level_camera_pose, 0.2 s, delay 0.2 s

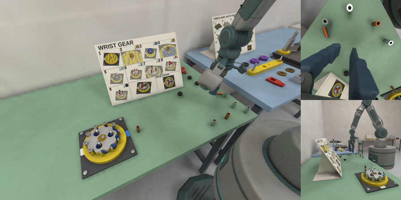R 283 419 488, -2 100 -1, -58 -2 -82, 30. Camera 499, -2 69 72, 100 4 0
R571605372498600499442498418030

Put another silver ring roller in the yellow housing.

R591608380500600500441500419030
